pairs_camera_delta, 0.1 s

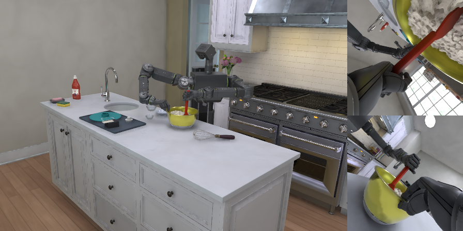R -40 -36 2183, 56 83 4, 76 -50 -42, 0, tips 14 30 104, 19 40 104, 6 43 104, -8 37 47, -18 35 42. L 69 -119 2104, -58 25 -78, 82 13 -56, 0, tips 29 -55 86, 18 -35 53, 5 -34 54, -8 -32 49, -19 -31 46. Base. Camera 711, 2 -96 -29

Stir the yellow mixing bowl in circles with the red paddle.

R: position x=+0 y=-1 z=+0 rotation rx=+0.0 ry=+0.2 rz=-0.2 thumb thumb_x=+11 thumb_y=+30 thumb_z=-16 index index_x=-4 index_y=-17 index_z=-10 middle middle_x=-2 middle_y=-15 middle_z=-10 ring ring_x=+0 ring_y=+0 ring_z=+0 little little_x=+0 little_y=+0 little_z=+0 | L: position x=-34 y=+1 z=-7 rotation rx=+0.1 ry=-1.4 rz=-0.5 thumb thumb_x=+0 thumb_y=-1 thumb_z=+0 index index_x=+0 index_y=-1 index_z=+0 middle middle_x=+0 middle_y=+0 middle_z=-1 ring ring_x=+0 ring_y=-1 ring_z=-1 little little_x=-1 little_y=-4 little_z=-5 | base forward=+0 left=+0 turn_left=+0.0
